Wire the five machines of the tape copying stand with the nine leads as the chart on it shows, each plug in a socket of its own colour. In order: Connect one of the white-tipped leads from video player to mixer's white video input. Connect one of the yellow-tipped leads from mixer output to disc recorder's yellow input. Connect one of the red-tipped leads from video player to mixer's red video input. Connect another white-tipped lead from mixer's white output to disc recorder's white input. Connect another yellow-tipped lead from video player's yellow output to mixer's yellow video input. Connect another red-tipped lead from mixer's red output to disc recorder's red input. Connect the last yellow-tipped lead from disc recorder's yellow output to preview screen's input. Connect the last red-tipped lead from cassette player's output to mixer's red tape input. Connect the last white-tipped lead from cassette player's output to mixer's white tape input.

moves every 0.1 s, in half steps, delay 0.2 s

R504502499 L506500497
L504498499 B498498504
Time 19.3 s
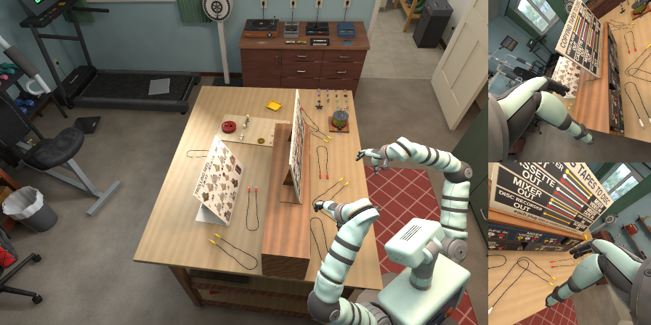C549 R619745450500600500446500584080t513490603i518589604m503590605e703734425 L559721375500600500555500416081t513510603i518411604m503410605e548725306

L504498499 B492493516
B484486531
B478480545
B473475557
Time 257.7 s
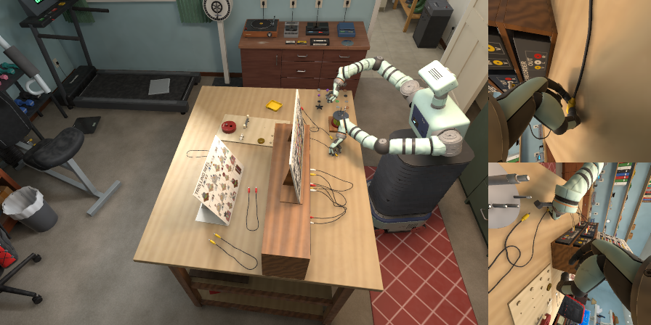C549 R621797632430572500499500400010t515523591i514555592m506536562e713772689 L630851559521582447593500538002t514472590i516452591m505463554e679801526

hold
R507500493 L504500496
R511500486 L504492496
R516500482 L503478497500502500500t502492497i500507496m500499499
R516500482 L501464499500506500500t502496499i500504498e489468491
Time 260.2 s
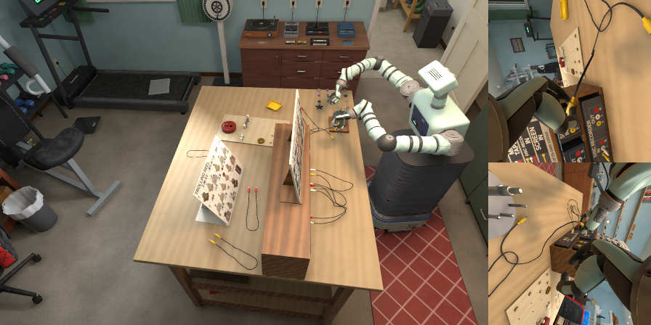C549 R624797628430572500499500400010t515523591i514555592m506536562e714772689 L622804572453566441578500437003t515472590i516451591m505462553e671777509

L496450516489526514500
L497444517487522518500
L497436517486518522500
L496432516484516524500
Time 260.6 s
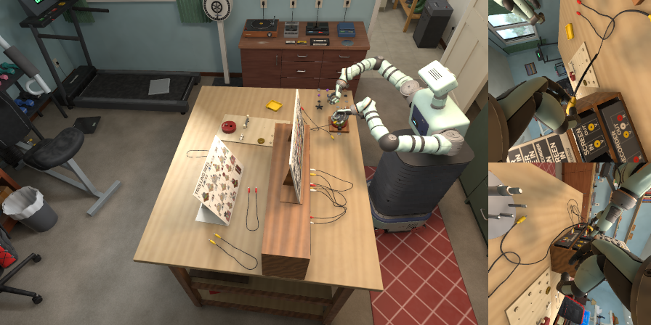C549 R624797628430572500499500400010t515523591i514555592m506536562e714772689 L620793576435557449561499421003t515472590i516451591m505462553e671772506

L496432516484516527500i500504498
L496432516486516528500t500495498i500505498e507460504
L496432516486516528500t500494497i501506497
L497432517486516528500t500497499i501504499
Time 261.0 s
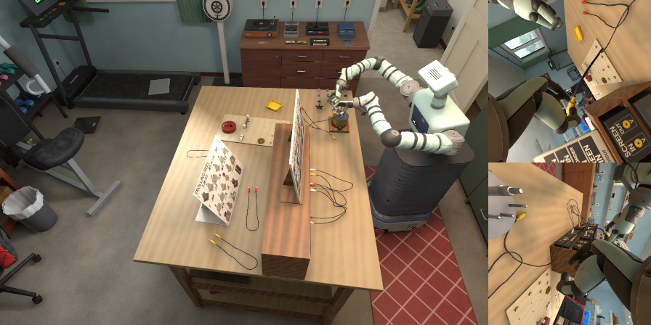C549 R624797628430572500499500400010t515523591i514555592m506536562e714772689 L618778580420537453550500414003t515472590i516451591m505462553e672765507

L497432517488516528500t500496498i501505498
L496432516488516528500t500495497
L497432514488516528500t500493497i501506496
L496430513491514528500i501507496e510466499
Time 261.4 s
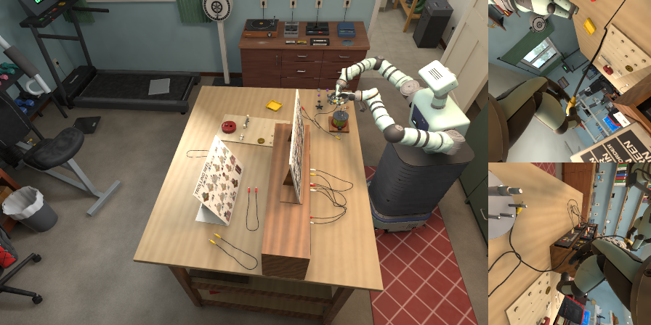C549 R624797628430572500499500400010t515523591i514555592m506536562e714771689 L617761585409514461539500408003t515472590i516452591m505462553e674758508

L496428513493512527500t501491496i502508495e513462502
L498424513493512524500
L498422510494508520500t501490496i502510495
L499422507496506518500
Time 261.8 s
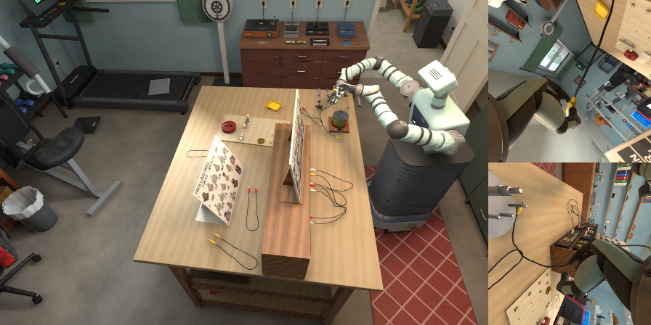C549 R624797628430572500499500400010t515523591i514555592m506536562e714771689 L615745589405492471530500404003t515472590i516452591m505462553e676751507

L500426506497506517500
L501432504498504513500
L501440501499502507500
L504446499499502504500t502494498i497507496e517470509
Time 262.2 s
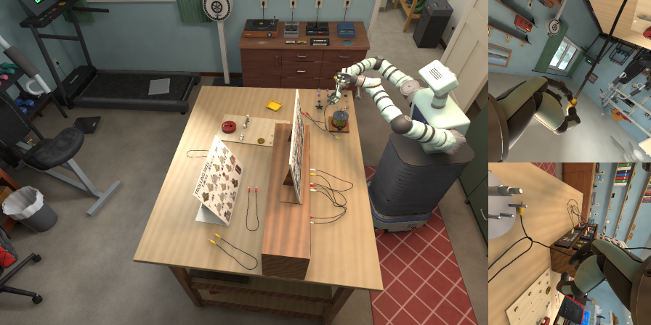C549 R624797628430572500499500400010t515523591i514555592m506536562e714771689 L614727592405478476525500403001t514471590i520452592m505462553e679744509

L504450499t502497499i496504497e518470510
L503452497e517474514
L504452496e517474514
L504452496t501495498i501504498
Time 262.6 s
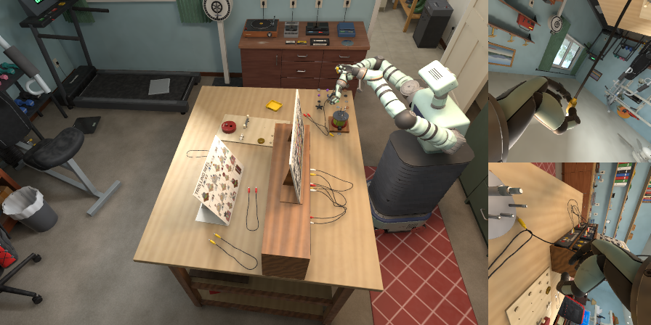C549 R624797628430572500499500400010t515523591i514555592m506536562e714772689 L614714592406474478523500403002t514472591i516452592m505462553e682738511

L504452496
L503458497
L504470499
L504482499
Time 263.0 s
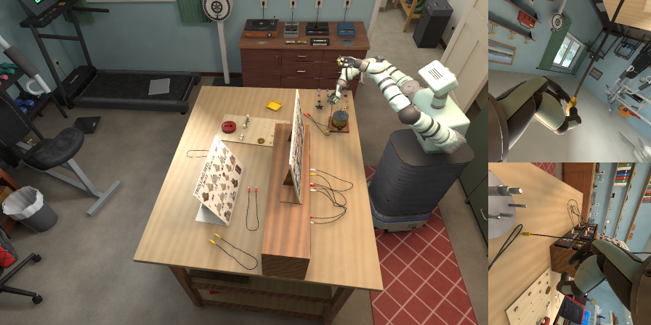C549 R624797628430572500499500400010t515523591i514555592m506536562e714771689 L614703592406474478523500403003t515472591i515452591m505462553e685733513

L504490496
hold
hold
hold
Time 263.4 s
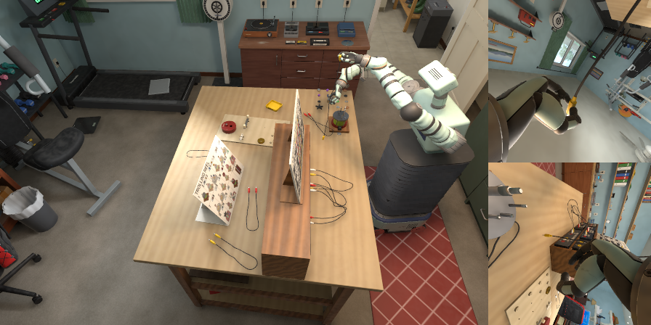C549 R624797628430572500499500400010t515523591i514555592m506536562e714772689 L614698592406474478523500403003t515472591i516452591m505462553e687731515

hold
hold
L504504496
hold
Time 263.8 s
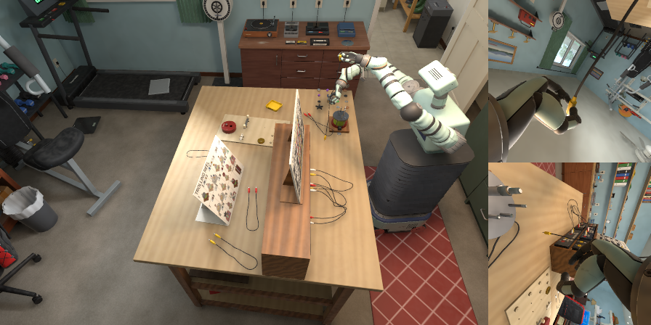C549 R624797628430572500499500400010t515523591i514555592m506536562e714771689 L614698592406474478523500403003t515472591i516452591m505462553e687731515

hold
hold
hold
hold
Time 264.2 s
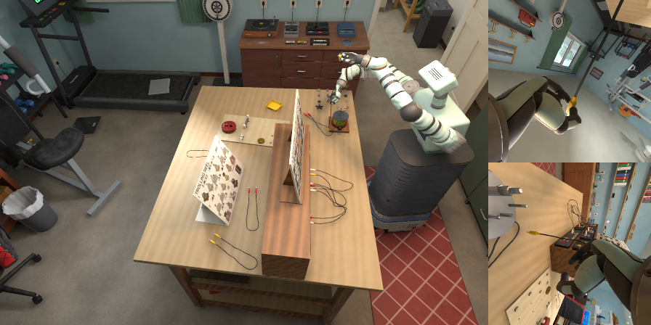C549 R624797628430572500499500400010t515523591i514555592m506536562e714771689 L614698592406474478523500403003t515472591i516452591m505462553e687731515

hold
hold
R507504487501502501500 L504502490
R513506473500508500500 L506502480
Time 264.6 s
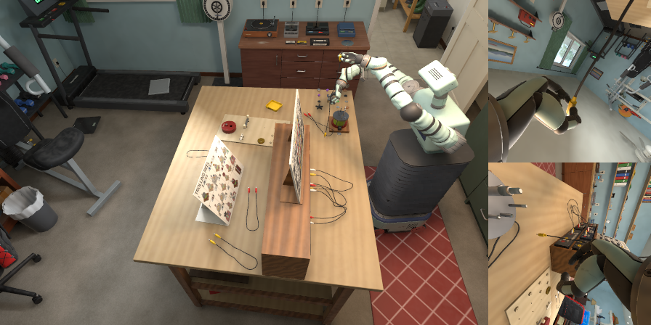C549 R624797628430572500499500400010t515523591i514555592m506536562e714771689 L614698592406474478523500403003t515472591i516452591m505462553e687731515

R522512454501516499500 L510502465
R529516435501522499500 L513502453
R535520418500528497500 L513502445t500495498i501505498
R541522410500532497500 L513502439t500494497i501506497e505494445
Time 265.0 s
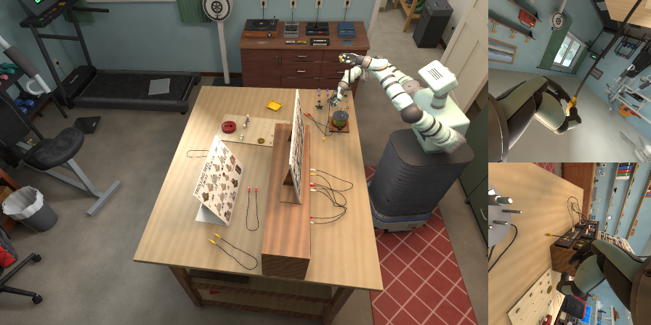C549 R626799623431572505493500400010t515523591i514555592m506536562e713771689 L615698589406474477523500403003t515472591i516452591m505462553e686731510

R539522408499532499500 L513502436t500493497i501507496
R539520408499532499500 L515500438t500492496i501508495
R539522408497534497500 L515502438t501491496
R541522407497534497500 L515502438t501490495i502509494
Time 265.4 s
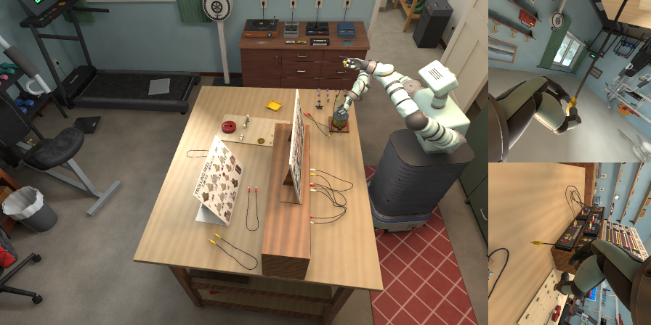C549 R634803605435573521470501404010t515523591i514555592m506536562e702774683 L617698576406474478523500403003t515472590i516452592m505462553e687730497

R541520407499534499500 L513502436
R541520410500534500500 L515502435
R541522410499534499500 L516502437i502509495
R539522408499534499500 L515502441e522502451
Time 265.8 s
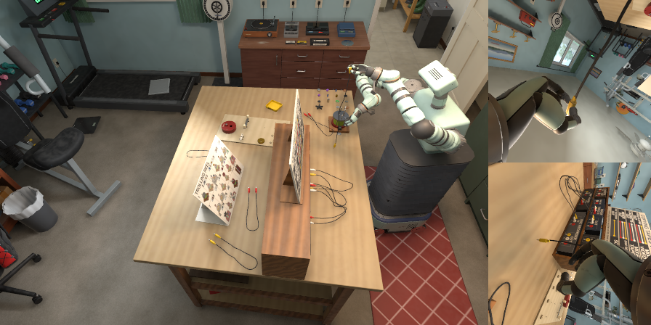C549 R642808585443574535447500415010t515523591i514555592m506536562e682779663 L619699562406474478523500403002t515472590i515452591m505462553e689731484

R539522408499532499500 L515506449e522502456
R541522410499532499500 L512512458t501491496e517506463
R542522411497534497500 L507518473t500494498i500506497
R540522413496532499500 L506522486t500496499i500504498
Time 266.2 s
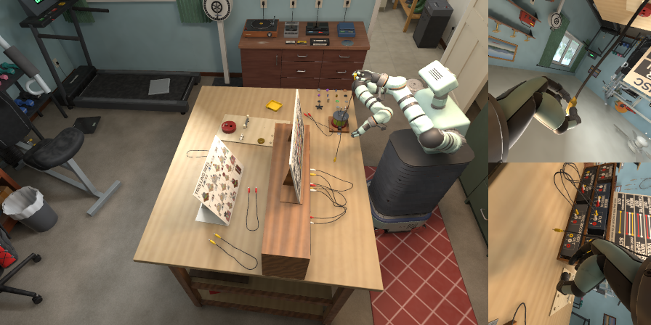C549 R651813565455575548428500431010t515523591i514555592m506536562e670776632 L622699549406474478523500403002t515472590i517452591m505462553e693733472

R539520417496530499500 L504520496
R536518423496528499500 L503516500
R529514441497522500500 L503514503t500495498
R520510461497514500500e522498448 L503516506
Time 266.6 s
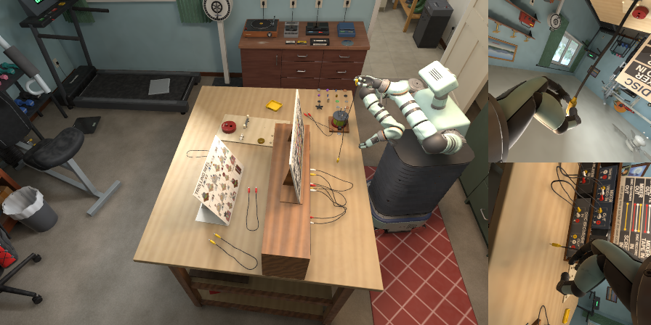C549 R660818546469576557413500451010t515523591i514555592m506536562e672766601 L623703545406474477523500403003t515472591i516452592m505462553e695735467

R512506480496508499500e509508477 L504520504
R506504494 L504526499501500499500
L509538489501500496500
L513550476501500493500
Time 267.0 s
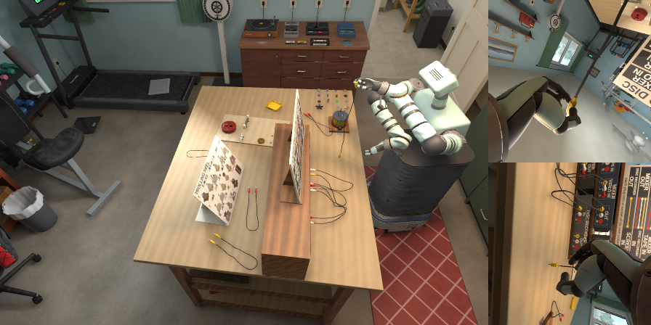C549 R664820535477577560407500463010t515523591i514555592m506536562e677764587 L623707544406474478523500403003t515472591i516452592m505462553e694736466

L517558463502500490500t501495498i500505497
L520566455502500487500t501494497i500506497
R501500501 L519570451504500482500t501493497i501507496
L516574451506500477500t501492496i502508496
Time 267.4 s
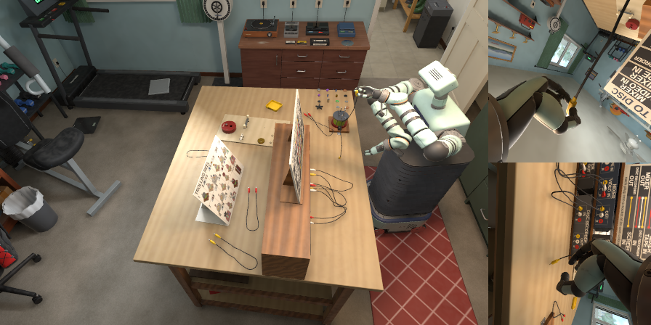C549 R664820535477577559407500463010t515523591i514555592m506536562e677765587 L625717539405479477523500403003t515472591i516452591m505462553e696741460

L515578449506500475500t501491496i502509495
L513580448506500472500t501490495
L513580448507500468500e548508464
L513580448507500468500
